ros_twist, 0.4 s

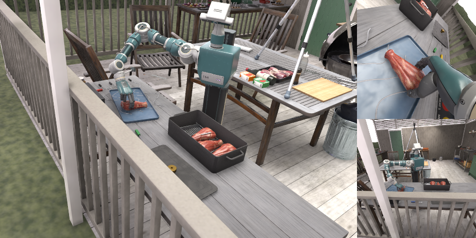R 337 -411 41, 0 -1 -100, 46 89 -1, 70, tips 15 5 125, 24 90 126, 6 90 125, -10 41 58, -21 39 53. Base. Camera 1690 469 888, -80 -32 -50, -42 90 8

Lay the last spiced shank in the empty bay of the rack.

twist: {linear: {x: 0.006, y: 0.012, z: 0.192}, angular: {x: 0.00, y: 0.00, z: 0.00}}
gripper: {position: 0.055}
thumb: {thumb_x: 0.000, thumb_y: 0.000, thumb_z: 0.000}
index: {index_x: 0.000, index_y: 0.000, index_z: 0.000}
middle: {middle_x: 0.000, middle_y: 0.000, middle_z: 0.000}
ring: {ring_x: 0.000, ring_y: 0.002, ring_z: -0.004}
little: {little_x: -0.001, little_y: 0.003, little_z: -0.003}
cmd_vel: {linear: {x: 0.000, y: 0.000}, angular: {z: 0.000}}
